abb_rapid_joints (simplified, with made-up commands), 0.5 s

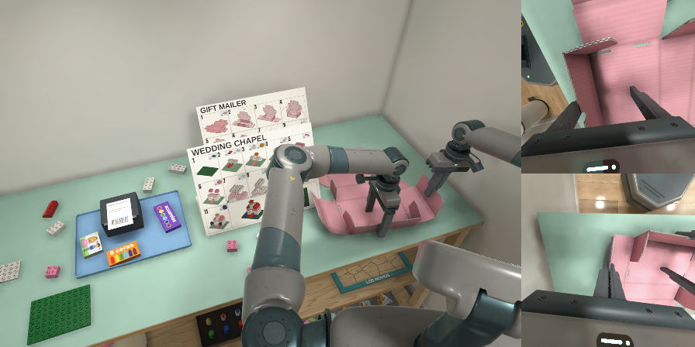R joints 102 28 -118 66 118 -73 13, 742 -233 69, -4 14 -99, -29 95 15, 2. L joints 94 5 -106 76 101 -76 -6, 635 -51 18, -5 -1 -100, 96 27 -5, 103. Torso joints 603. Base. Camera -167 222 987, 71 10 -70, 13 -99 -1
T_ROB_R: MoveAbsJ [102.0,28.1,-117.9,65.6,117.6,-72.7,12.9], v10, fine, tool0;
T_ROB_R: g_MoveTo 2.0;
T_ROB_L: MoveAbsJ [93.7,5.2,-106.2,75.7,100.8,-76.0,-6.2], v10, fine, tool0;
T_ROB_L: g_MoveTo 103.4;
Set_torso [603.2];
Set_base [0.0,0.0,0.0];

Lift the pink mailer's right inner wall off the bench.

T_ROB_R: MoveAbsJ [99.9,29.7,-111.4,61.6,125.7,-76.7,7.8], v100, fine, tool0;
T_ROB_R: g_MoveTo 0.2;
T_ROB_L: MoveAbsJ [92.3,4.9,-105.9,73.5,102.1,-76.4,-8.8], v20, fine, tool0;
T_ROB_L: g_MoveTo 103.9;
Set_torso [602.4];
